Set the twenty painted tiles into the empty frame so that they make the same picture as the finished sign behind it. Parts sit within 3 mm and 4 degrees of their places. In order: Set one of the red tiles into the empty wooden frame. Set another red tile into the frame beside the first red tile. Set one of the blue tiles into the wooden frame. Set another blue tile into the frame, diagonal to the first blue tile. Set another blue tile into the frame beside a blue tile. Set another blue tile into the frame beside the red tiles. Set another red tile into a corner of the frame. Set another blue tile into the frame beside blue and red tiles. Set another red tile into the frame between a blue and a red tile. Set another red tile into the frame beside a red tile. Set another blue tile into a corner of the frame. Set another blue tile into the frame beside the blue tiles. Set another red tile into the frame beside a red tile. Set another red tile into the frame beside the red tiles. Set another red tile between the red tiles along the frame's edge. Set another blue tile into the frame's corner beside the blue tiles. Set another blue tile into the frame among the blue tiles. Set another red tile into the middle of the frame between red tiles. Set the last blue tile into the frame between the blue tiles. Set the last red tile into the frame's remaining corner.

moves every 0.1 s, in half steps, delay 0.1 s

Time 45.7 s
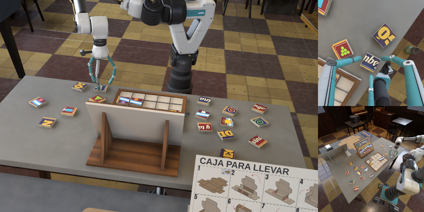C533 R446725645500600500510500599072t500458700i536521699m463522700e415625725

R503530502t500509500i493496500m507496500
R502522501t500506500i495497500m505497500
R502512501t500505499i494496499m507496499
Rt500507498i489494498m512493497
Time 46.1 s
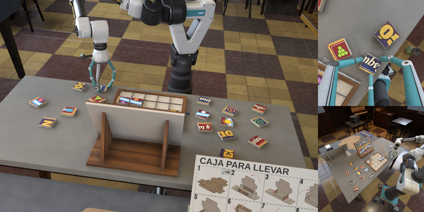C533 R446730645500600500509500600061t500465700i533518699m467519700e414626723

Rt500512497i482490496m518490496
hold
Ri482491496
Rm518492496
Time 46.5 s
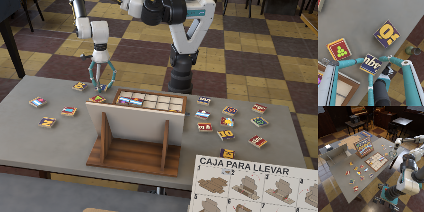C533 R446730645500600500510500600056t500469698i531517699m468517699e414626722

R502492501
R502478501
R505460496500504500500e503500511
R513444489500508500500e500500504
R528440470500522500500e491504474
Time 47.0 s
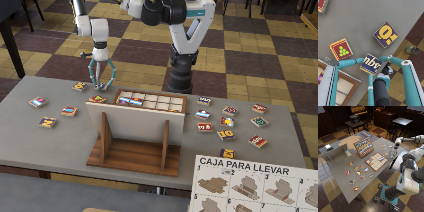C533 R446726645500600500511500599056t500469698i531516699m469517699e414625723

R550444448500538500500i482493496m518493496e480510434
R571456423500556500500e471520389
R588472403500570500500e469536351
R598486392500580500500e475552329
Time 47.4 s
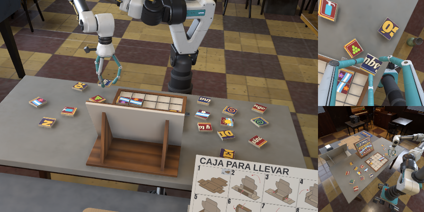C533 R454718636500600500533500594056t500469698i531517699m469517699e412627715

R603494388500586500500e486574317
R606496386500588500500
R608496387497588501500i481494496m518494496
R608498387497588501500
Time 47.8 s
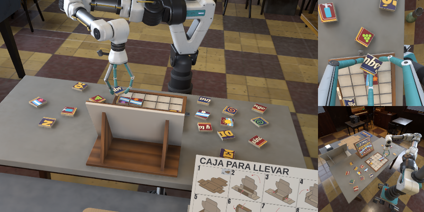C533 R470717617500600501573500569056t500469698i531517699m469517699e409638684

R608500387497588501500
R607504388498586499500
R603512391500584500500
R592518403500576500500
